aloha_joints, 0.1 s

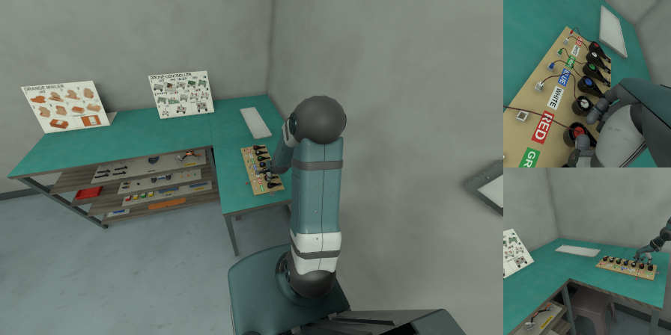R joints 11 29 128 -12 6, 531 -69 36, -2 7 -100, 96 -27 -4, 9, tips 17 30 106, 18 64 108, 6 43 74. Torso joints 618. Base. Head -14 49. Camera 16 154 746, 64 -16 -75, -25 -97 0
[0.185, 0.504, 2.240, -0.212, 0.105, 0.09, 0.017, 0.030, 0.106, 0.018, 0.064, 0.108, 0.006, 0.043, 0.074, 0.618, 0.000, 0.000, 0.000, -0.251, 0.855]

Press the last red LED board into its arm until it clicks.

[0.185, 0.473, 2.306, -0.341, 0.107, 0.10, 0.017, 0.030, 0.106, 0.017, 0.064, 0.107, 0.006, 0.043, 0.075, 0.618, 0.000, 0.000, 0.000, -0.252, 0.855]
